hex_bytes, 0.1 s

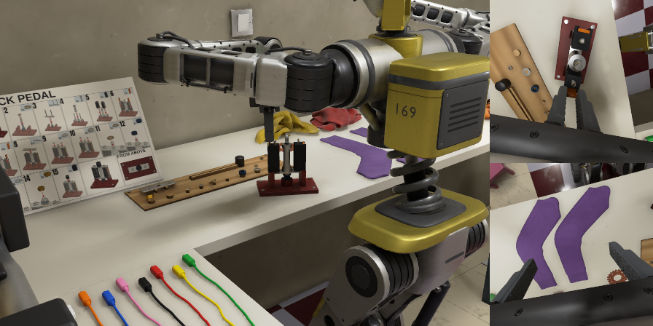R 383 295 1378, 0 100 0, -82 0 -57, 110. L 50 379 1185, 2 100 -1, 3 -1 -100, 15. Base. Camera 1347, -1 36 93, 100 3 0

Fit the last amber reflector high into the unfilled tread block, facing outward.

8008008008008008000007FE800833800800800E5E800800800
